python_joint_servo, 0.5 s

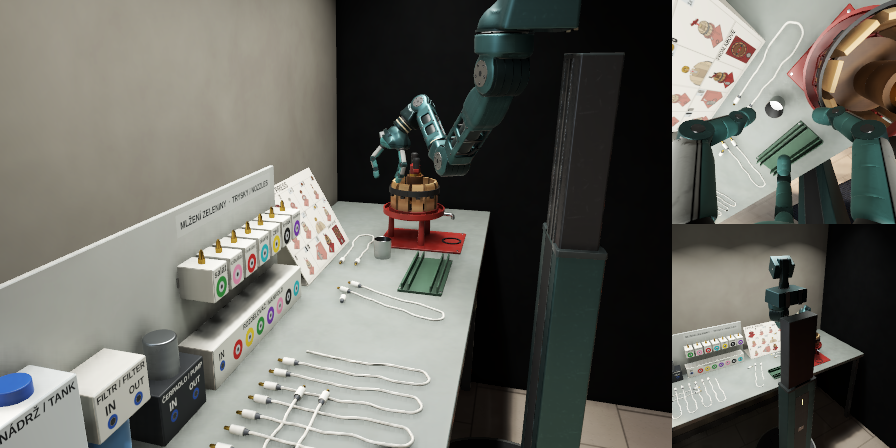R joints 64 38 89 47 -105 132, 381 -396 260, 11 7 -99, -99 -12 -12, 75, tips 0 -46 153, 40 23 152, -40 23 152. Torso joints 812. Base. Camera 175 1408 637, 20 -94 -29, -98 -21 -1
arm.servo_j([1.115, 0.664, 1.559, 0.814, -1.829, 2.300])
arm.gripper.move(0.075)
arm.move_thumb(0.000, -0.046, 0.153)
arm.move_index(0.040, 0.023, 0.152)
arm.move_middle(-0.040, 0.023, 0.152)
torso.move(0.812)
base.move(0.000, 0.000, 0.000)

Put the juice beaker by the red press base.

arm.servo_j([1.059, 0.349, 1.570, 0.755, -1.438, 2.463])
arm.gripper.move(0.076)
